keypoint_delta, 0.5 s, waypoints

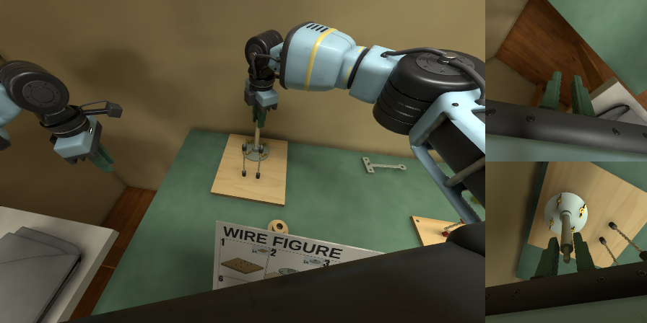R 51 380 464, 0 100 -1, 42 -1 -91, 22. L -348 369 281, 0 100 -1, 34 -1 -94, 17. Base. Head -10 52. Camera 531, 0 79 62, 100 0 0

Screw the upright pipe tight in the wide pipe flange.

R499500499477500464527500540 L500500500500500500500500500 B500500500
